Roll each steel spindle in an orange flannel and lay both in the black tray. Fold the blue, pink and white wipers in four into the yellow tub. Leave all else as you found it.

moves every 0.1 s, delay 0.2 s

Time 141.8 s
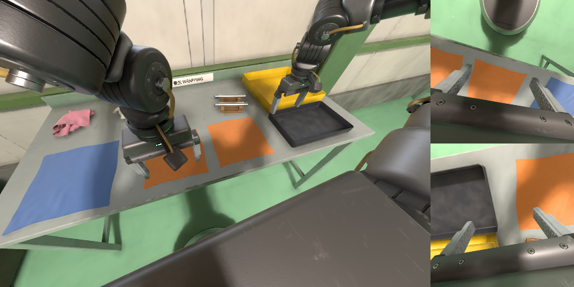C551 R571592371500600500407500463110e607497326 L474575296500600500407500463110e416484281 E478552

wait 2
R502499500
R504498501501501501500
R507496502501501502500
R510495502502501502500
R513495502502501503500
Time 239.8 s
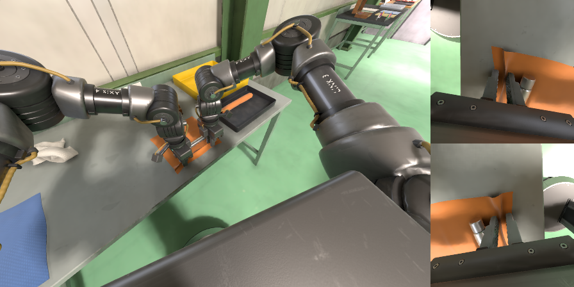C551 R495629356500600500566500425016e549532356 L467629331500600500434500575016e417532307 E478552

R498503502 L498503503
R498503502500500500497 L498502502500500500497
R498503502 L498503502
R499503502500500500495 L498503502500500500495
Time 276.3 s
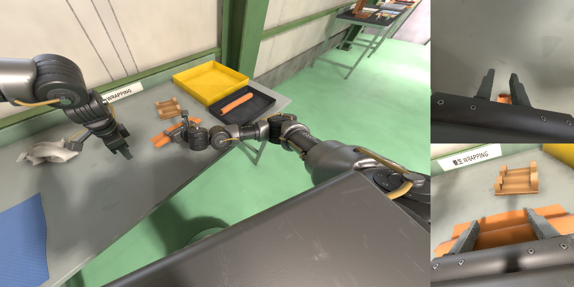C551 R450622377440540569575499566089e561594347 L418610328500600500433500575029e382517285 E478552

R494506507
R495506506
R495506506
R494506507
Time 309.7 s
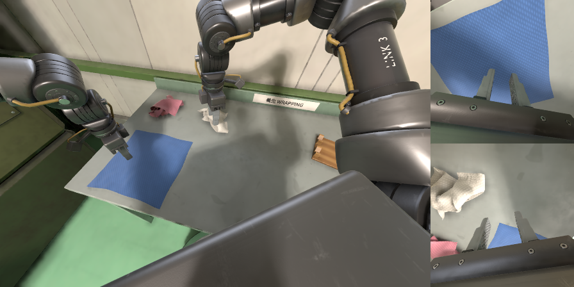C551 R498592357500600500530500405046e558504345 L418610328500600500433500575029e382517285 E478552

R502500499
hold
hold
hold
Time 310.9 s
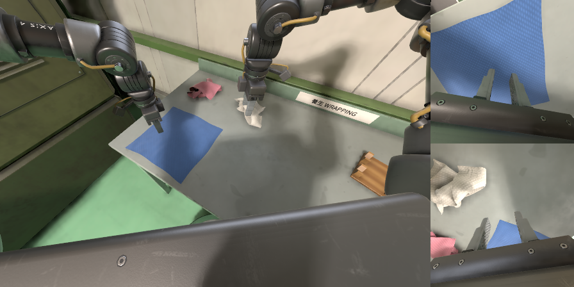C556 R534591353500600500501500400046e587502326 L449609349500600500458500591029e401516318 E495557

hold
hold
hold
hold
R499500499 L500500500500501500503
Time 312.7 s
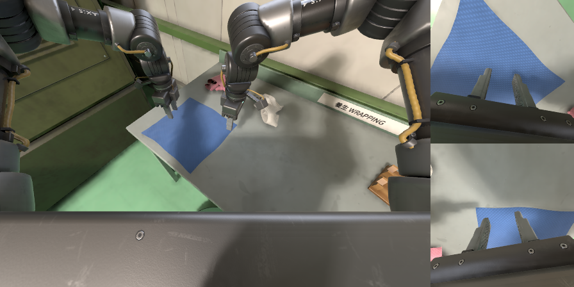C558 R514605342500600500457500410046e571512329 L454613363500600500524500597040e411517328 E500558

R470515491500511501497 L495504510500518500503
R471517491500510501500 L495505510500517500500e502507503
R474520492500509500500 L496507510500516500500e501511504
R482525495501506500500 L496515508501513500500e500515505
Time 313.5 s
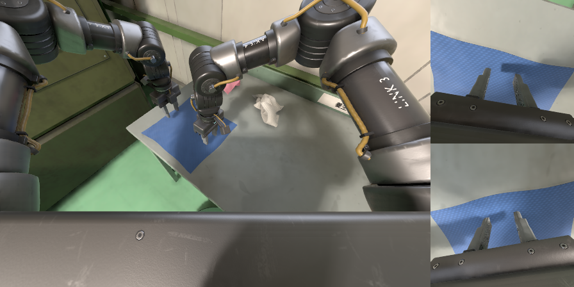C558 R495622336500600500437500422043e550526332 L451622371500600500563500578043e413523330 E500558

hold
hold
hold
hold
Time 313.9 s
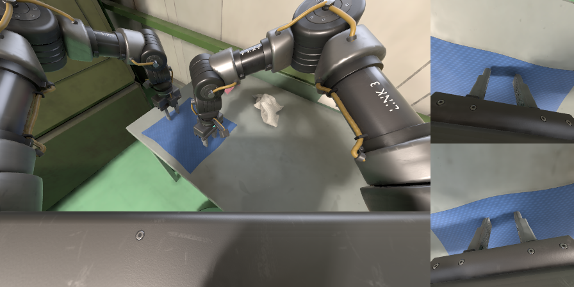C558 R494625336500600500437500423043e549529333 L451625371500600500563500578043e412527331 E500558

hold
R501499500
R502499501
L501500500
hold
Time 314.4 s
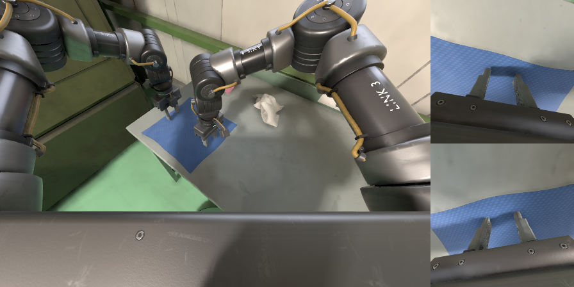C558 R495625336500600500437500422043e549529333 L451625371500600500563500578043e412527331 E500558

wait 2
R500501499 L500501499
R499504499 L499504499
R499505499 L499505500
R500504500 L500505500
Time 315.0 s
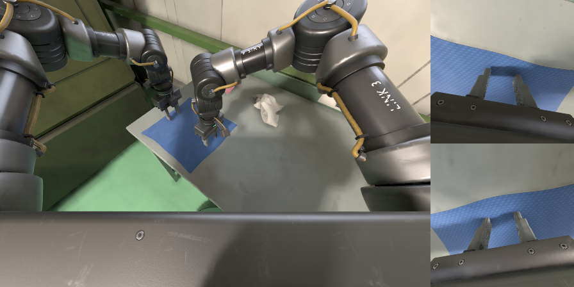C558 R495625336500600500437500423043e550529333 L451625371500600500563500578043e412528332 E500558

R500503500 L501504500
R500502500
R500503500 L500504500
L500503500
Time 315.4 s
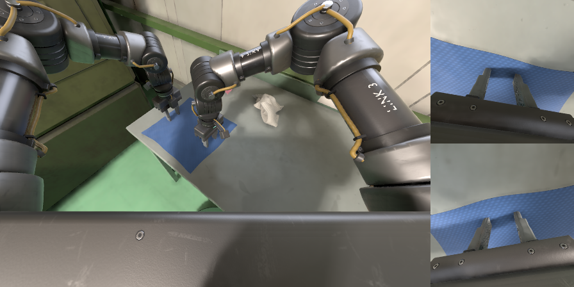C558 R495627336500600500437500423043e549530333 L451627371500600500563500578043e412529332 E500558

hold
hold
R500503500500500500497 L500504500500500500497
R500502500 L500503500
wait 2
R501503500
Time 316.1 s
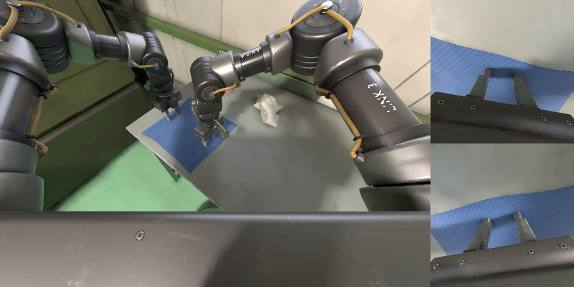C558 R494627336500600500437500423043e549530333 L451627371500600500563500578040e412529332 E500558

hold
R500502500500500500496 L500503500500500500497
hold
hold
R501503500
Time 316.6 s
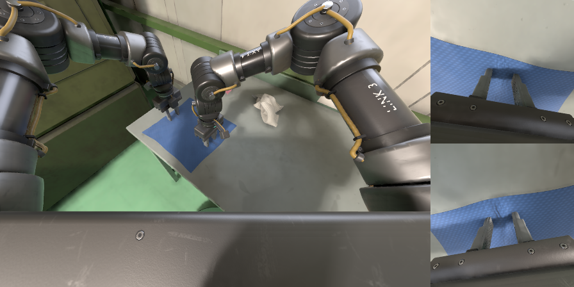C558 R495627336500600500437500423037e549530333 L451627371500600500563500578038e412529332 E500558

hold
hold
hold
R500502500 L500504500
hold
L500503500
R501503500
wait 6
R500502500
L500504500
hold
R501503500 L500503500
hold
hold
hold
hold
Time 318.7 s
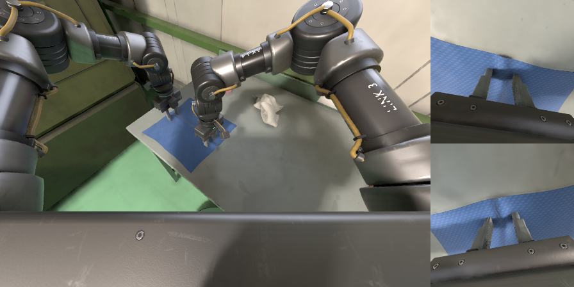C558 R494627336500600500437500423037e550530333 L451627371500600500563500578038e412529332 E500558

hold
hold
hold
hold
R500502500 L500504500
hold
L500503500
R501503500
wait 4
L500504500
hold
L500503500
hold
hold
hold
R500502500
hold
hold
R501503500 L500504500
hold
L500503500
hold
R500503500500500500497 L500503500499500500496
hold
hold
R501502501 L500504500
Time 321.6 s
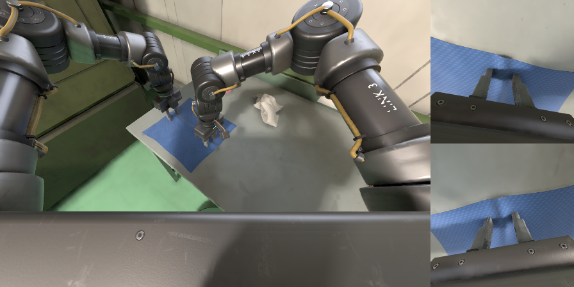C558 R495627336500600500437500423037e550530333 L451627371500600500563500578034e413529332 E500558

R501502501499500499496 L500504500500500500497
L500503500500500500497
R500503500500500500500 L499503500500500500497
hold
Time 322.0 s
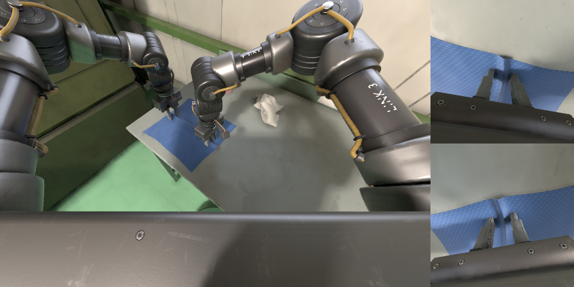C558 R495627336500600500437500423030e549531333 L451627372500600500563500578031e413529332 E500558

L500504500
hold
R500503500500500500497 L500503500499500500497
L500503500499500500496
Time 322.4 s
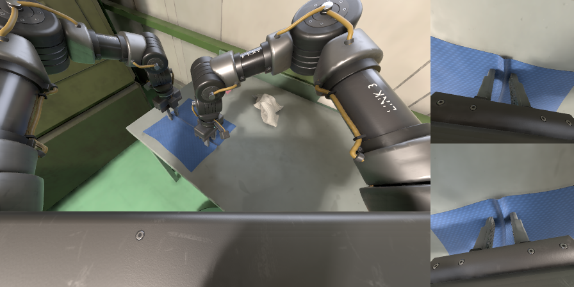C558 R494627336500600500437500423030e549531333 L451627371500600501563500578028e412529332 E500558

hold
R501502501 L499504500500500500503
hold
hold
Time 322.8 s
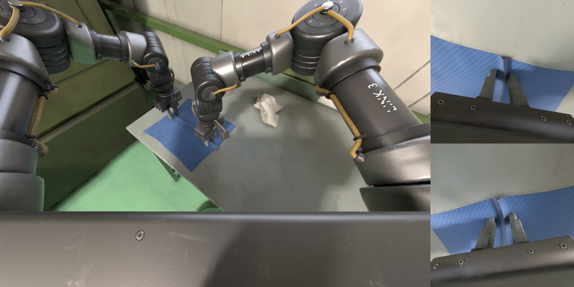C558 R494627336500600500437500422027e550531333 L451627371500600500563500578024e413529332 E500558

R500503501 L500503500
hold
hold
L499504500
hold
hold
L500503500
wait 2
L499504500
R500502501
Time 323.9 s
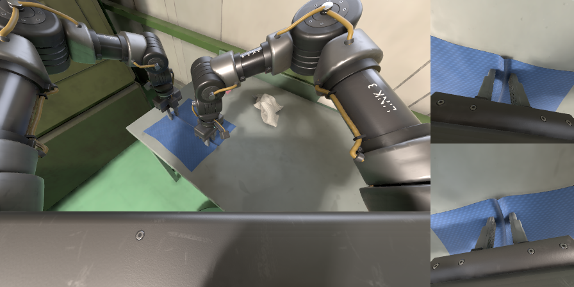C558 R494627336500600500437500422027e549531334 L451627372500600500563500578027e413529332 E500558

hold
L499503500
R500503500
hold
L500504500
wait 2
L499503500
hold
R500502501
hold
L500504500
R501503500
hold
L499503500
R500503501
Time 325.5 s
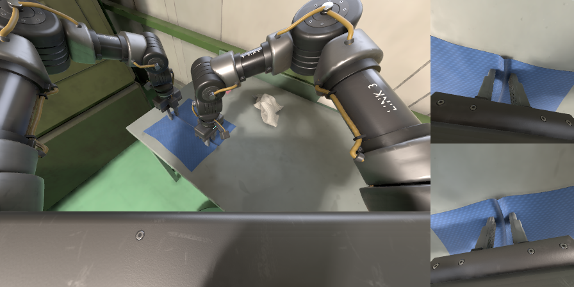C558 R495627336500600500437500422027e550531333 L451627372500600500563500578027e413529332 E500558

hold
hold
L500504500
hold
R500502501
hold
L499503500
R500503500
hold
hold
R500502501 L500504500
hold
hold
R500503500 L499503500
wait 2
L500504500
R500502501500500500496 L500504500500500500496
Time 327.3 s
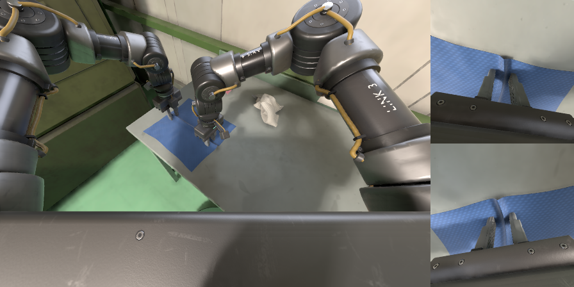C558 R494627336500600500437500423027e549531333 L451627371500600500563500578027e412529332 E500558

hold
R500503501 L499503500
hold
hold
hold
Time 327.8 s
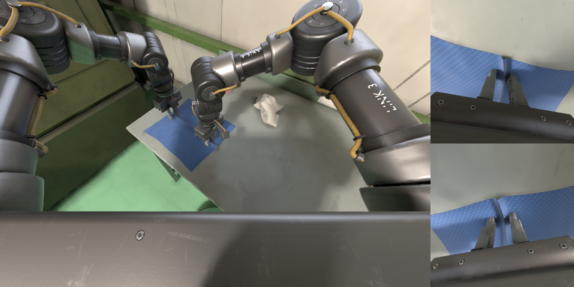C558 R494627336500600500437500422026e550531334 L451627372500600501563500578023e412529332 E500558

R501502500499500500497 L500504500499500500497
R501502500499500500497
R500503501500500500497
hold
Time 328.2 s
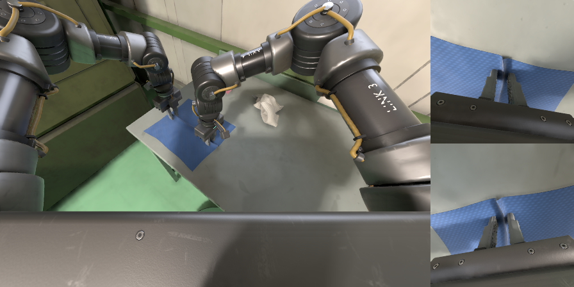C558 R495627336500600500437500422020e550531334 L451627372500600500563500578020e413529332 E500558

L499503500
R501502500 L500503500
hold
R500503501 L499504500
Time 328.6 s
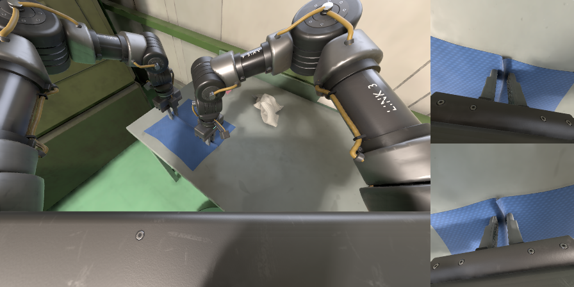C558 R495627336500600500437500422017e550531334 L451627372500600500563500578020e413529332 E500558

hold
R500502501500500499503 L500503500
hold
R500503500500500500500
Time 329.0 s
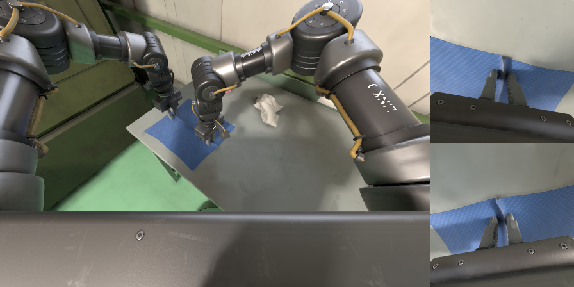C558 R495627336500600500437500422017e550531334 L451627372500600500563500578020e412529332 E500558

R500503500
hold
L499504500
R500502500
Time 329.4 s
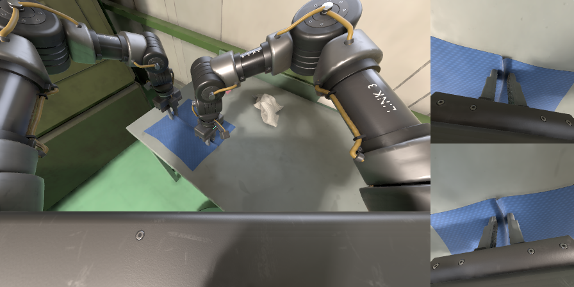C558 R495627336500600500437500422020e550531334 L451627372500600500563500578020e413529332 E500558

hold
R500503500 L500503500
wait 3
R500502500
hold
R500503500499500500497
R500503500499500500490
R500502500500500500490
R500502500500500500509 L499504500
hold
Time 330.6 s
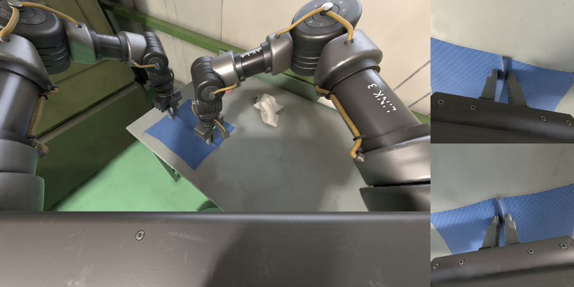C558 R495627336500600500437500422010e550531334 L451627371500600500563500578020e413529332 E500558

L500503500
R500503501
hold
hold
R500502501 L499504500
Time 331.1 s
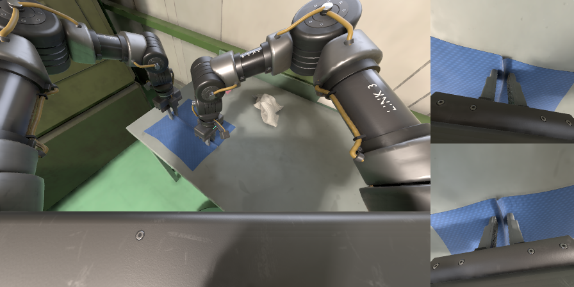C558 R495627336500600500437500422019e550531334 L451627372500600500563500578020e413529332 E500558

hold
hold
R500503500 L500503500
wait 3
R500502501 L499504500
hold
L500503500
R500503500
hold
hold
R500502501 L499504500
hold
L500503500
R500503500
hold
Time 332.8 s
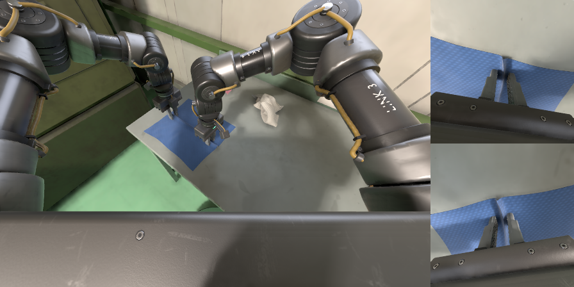C558 R495627336500600500437500422019e550531334 L451627372500600500563500578020e412529332 E500558

R500503500500500500497 L499504500500500500496
hold
R500502501 L500503500
L500503500
R500503501
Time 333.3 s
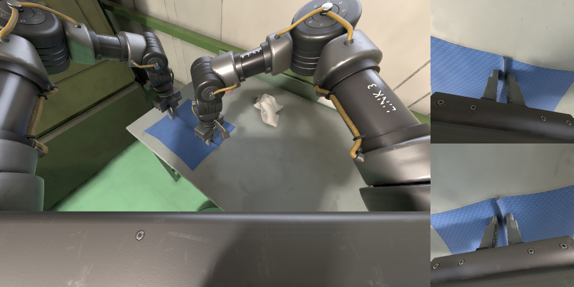C558 R495627336500600500437500422016e550531334 L451627372500600500563500578016e412529332 E500558

hold
hold
R500502500 L500504500
hold
hold
R500503501 L500503500
hold
hold
R500502500
hold
L500504500
R500503501
L500503500
hold
hold
R500502500
L500504500
hold
L500503500
R500503501
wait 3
R500502500 L500504500
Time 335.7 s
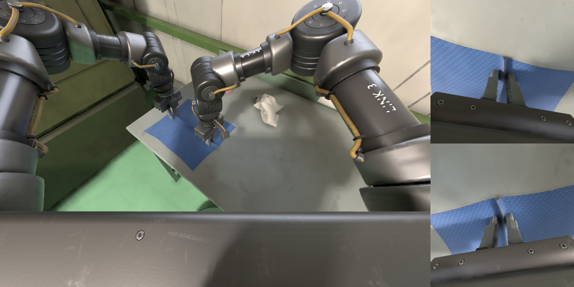C558 R495627336500600500437500422016e550531334 L451627372500600500563500578016e412529332 E500558

hold
L500503500
R500503501
hold
hold
R500502500
L500504500
R500503501
L500503500
hold
hold
R500502500
hold
L500504500
hold
R500503501 L500503500
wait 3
R500502500
hold
R500503501500500500496 L500504500500501500497
hold
L500503500
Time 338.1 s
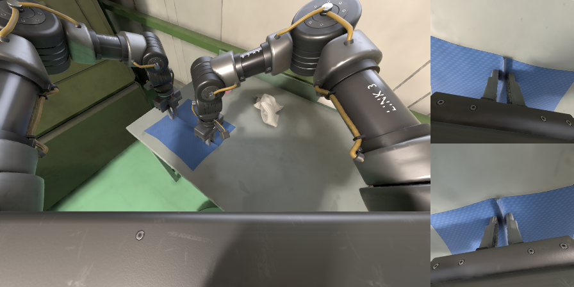C558 R495627336500600500437500422016e550531333 L451627371500600500563500578016e412529332 E500558

R500502500 L500503500499500500497
hold
hold
R500503500500500500497 L499503500500500500497
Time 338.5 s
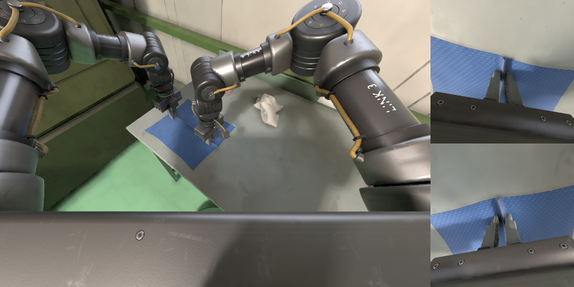C558 R495627336500600500437500422012e550531333 L451627371500600500563500577010e412529332 E500558

hold
L499503500500500500504
hold
R500502501499500500497 L499504500499500500503
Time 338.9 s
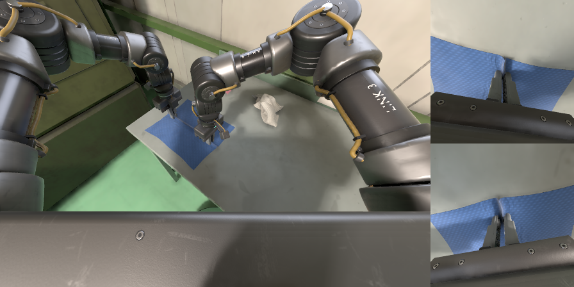C558 R495627336500600500437500423009e550531334 L451627371500600500563500577005e412529332 E500558

hold
R501503501500500500505 L500503500500499500497
hold
R500503500500500500495
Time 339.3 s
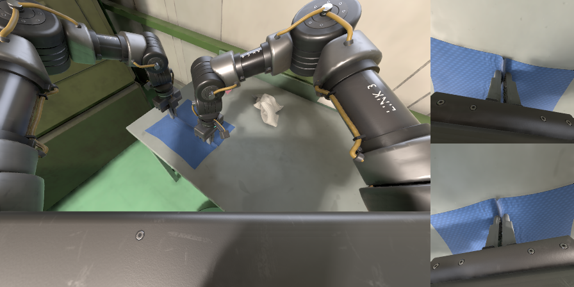C558 R494627336500600500437500423003e550531334 L451627372500600500563500577003e412529332 E500558

R500502500
hold
hold
R500503501
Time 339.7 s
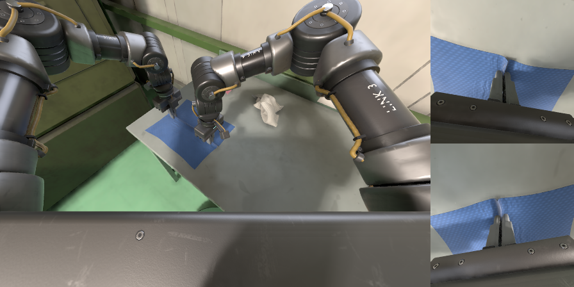C558 R495627336500600500437500422002e550531334 L451627371500600501563500578003e412529332 E500558

hold
hold
L499504500
R500502501
hold
L500503500
R500503500
hold
hold
R500502501
hold
hold
R500503500
hold
L500504500
hold
hold
R500502501 L500503500
hold
R500503500
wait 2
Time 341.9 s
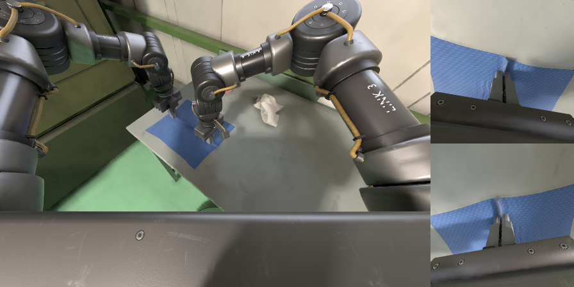C558 R495627336500600500437500422002e550531334 L451627372500600501563500578003e412529332 E500558

hold
R500502501
hold
hold
R500503500
hold
hold
L500504500
hold
R500502500 L500503500
hold
R500503501
hold
hold
hold
R500502500
hold
R500503500
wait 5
R500502500
hold
hold
hold
R500497500 L499498500
R500491500 L499492500
R500482501 L500483500
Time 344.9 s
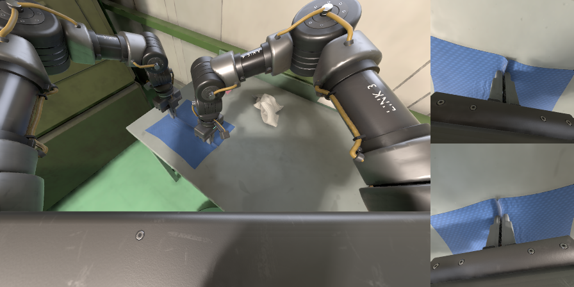C558 R495627336500600500437500422002e550531334 L451627371500600501563500578003e412529332 E500558

R501476500 L501476499
R501474499 L501474499
R500475499 L500474500
R500476500 L500475501
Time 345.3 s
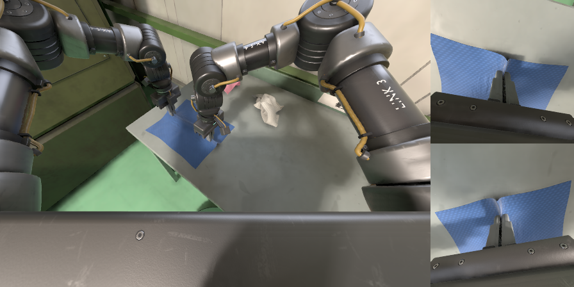C558 R495620336500600500437500422002e551527332 L451621371500600500563500578003e411525331 E500558

R500475500 L500475500
R500475499 L500475499
R501475498e501479493 L501475497
R502476495e502474491 L502476495
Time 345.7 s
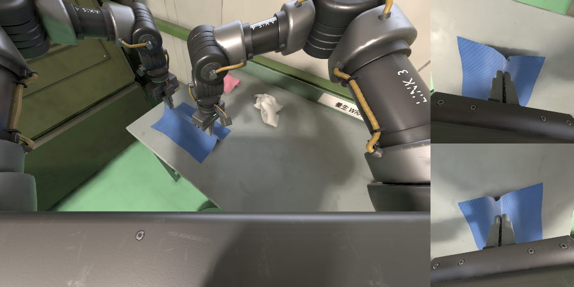C558 R495610336500600500437500422002e552520331 L451610371500600500563500578003e411519329 E500558

R504477491e503472489 L503477492
R505479487e505478491 L505479488
R506481485e507483493 L506481485
R507482484 L506482484
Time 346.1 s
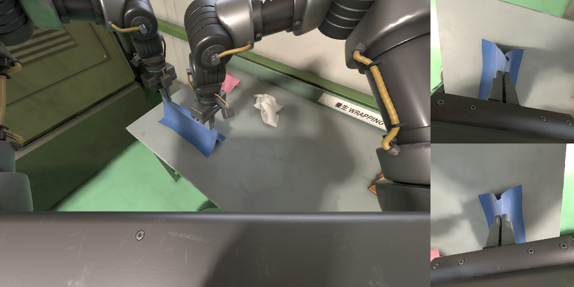C558 R495600334500600500437500422002e554510327 L452600369500600500563500578003e411512326 E500558

R507483484 L507482484
R508485482 L508485482e499486492
R509488480 L509488480e501483491
R511493479 L510493479e502484492
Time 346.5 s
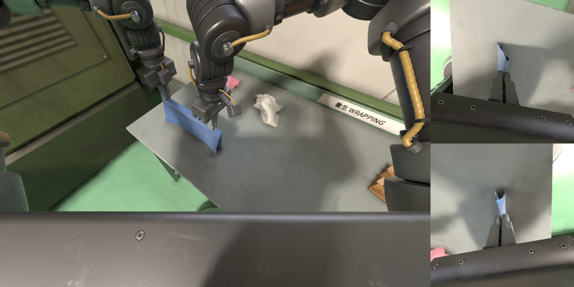C558 R498592327499600500437500423002e557503325 L454592363500600501563500578003e409507323 E500558

R512496479 L511496479e502489495
R511500480 L511499480e501495497
R510501482 L510501482e501498499
R508501486499500499500 L508501486
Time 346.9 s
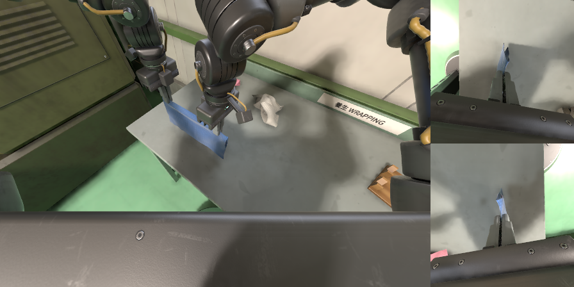C558 R502588319499600500437500422002e561500323 L458588354500600501563500578003e409501320 E500558

R505500490 L506500490
R503501494 L503501494
hold
R500500500 L500500500
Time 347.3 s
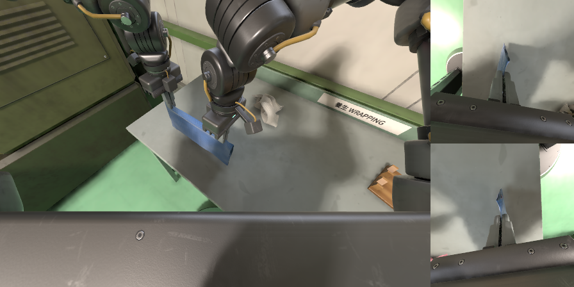C558 R506589313500600500437500423002e563500323 L462589348500600501563500578003e410500320 E500558

hold
hold
hold
R500500499
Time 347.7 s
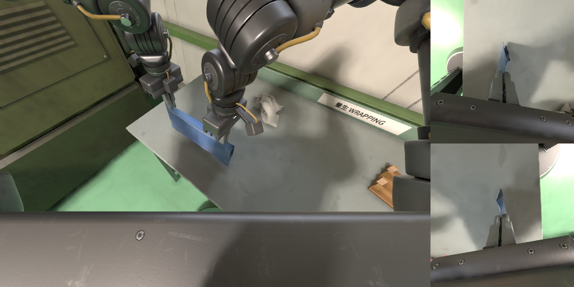C558 R506589312500600500437500423002e564500323 L462589347500600500563500578003e410500320 E500558

hold
hold
hold
hold
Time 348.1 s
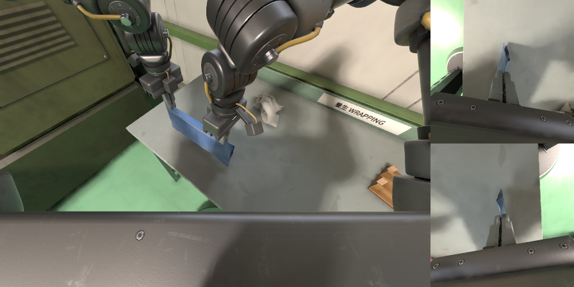C558 R506589312500600500437500422002e563499323 L462589348500600500563500578003e410500320 E500558

hold
hold
R502503503 L502502503
R505505506 L505505506
R509508510 L508509510
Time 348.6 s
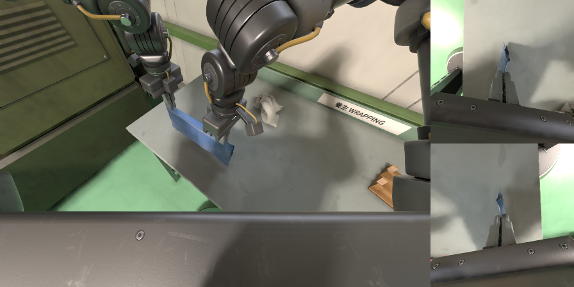C558 R506589312500600500437500422002e563499323 L462589348500600500563500578003e410500320 E500558

R511510512 L510511512
R511511513 L511511513
R511511513 L511511513
R510511513 L510511513
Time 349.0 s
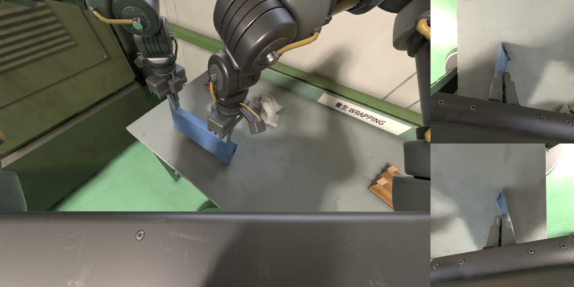C558 R509592316500600499437500422002e567502324 L465592351500600500563500578003e413503322 E500558

R510511513 L510511513
R510512512 L510512513
R510512512 L510512512
R510512512 L510512512
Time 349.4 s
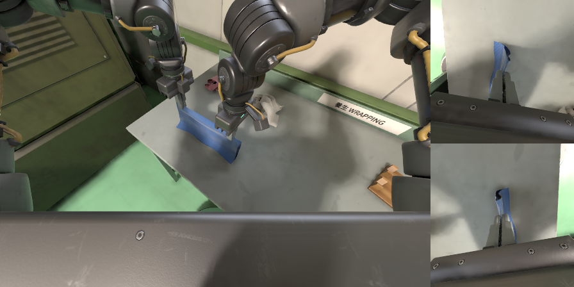C558 R513597321500600499437500422002e571506326 L469597357500600500563500578003e420507326 E500558

R510512512 L510512512
R510512512 L510512512
R510512512 L510512512
R510513512 L510513512
